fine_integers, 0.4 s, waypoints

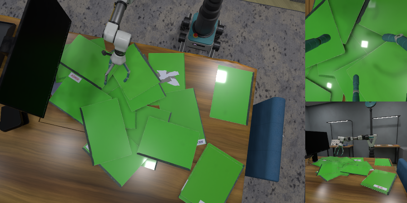R 809 -494 136, 43 -19 -88, -81 35 -47, 125, tips 0 -69 200, 61 35 199, -60 34 199. Base. Camera 1208 -149 1418, -24 -6 -97, -26 96 1
80934,-49364,13558,-15454,23545,-5884,12549,0,-6889,19970,6051,3486,19933,-5959,3419,19921,0,0,0

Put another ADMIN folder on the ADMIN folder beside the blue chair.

80915,-49395,13489,-15467,23512,-5877,12564,0,-6908,19969,6014,3533,19932,-5984,3439,19918,11177,5665,983
